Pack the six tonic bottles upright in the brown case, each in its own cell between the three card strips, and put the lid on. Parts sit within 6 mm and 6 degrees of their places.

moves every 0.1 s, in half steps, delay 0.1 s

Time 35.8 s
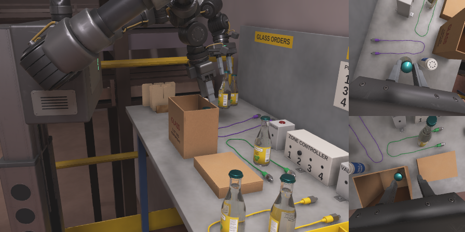C519 R532572501526596508530500405061e508477440 L560567585514593465407500463030e489502624

R502490384501496496500e480498380 L443430434500504500500e473450500
R502494384501496496500e476504382 L439438427500504500500e478462503
R505498385501496497500e470510381 L438444426500504500500e483470499
R507500384501496497500 L438444426498504501500e484468495
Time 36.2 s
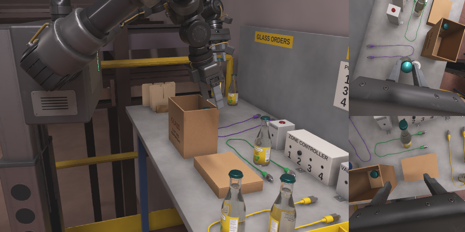C519 R533569478528595510533500406086e504476416 L549553572514593465406501465030e483492624

R504502383501496496500 L437444424498504501500e479456488
R503502386501496496500 L437444424500504500500e479450481
R502502384499496498500 L437444424500506500500
R505502385501496497500e443552390 L437448424
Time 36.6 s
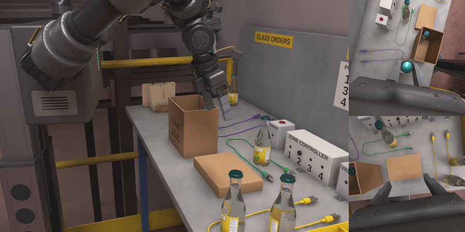C519 R534570454530595512536501407086e496481391 L537542557513593465405500467030e480484622

R505504385501496496500e439566389 L440464427500504500500
R505506385501496496500 L445484434500504500500
R505504385 L459510452
R503504387499496498500 L477528474498502501500
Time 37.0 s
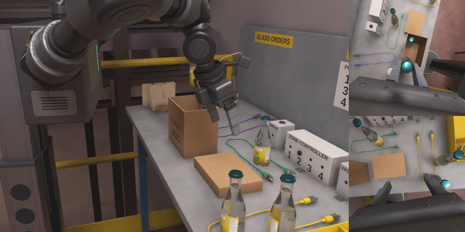C519 R535571430532594514539501408086e483493369 L525535542512593465405501470030e479478617

R505506393499496496500 L494528494
R504510402501496496500 L501516502
R504514421 L501506502
R501518445499498498500e470526478
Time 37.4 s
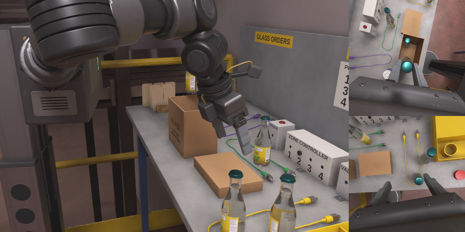C519 R536572409533593516542500409086e469505356 L522539539511593464404500471030e481481618

R501518470
R501512491
hold
hold
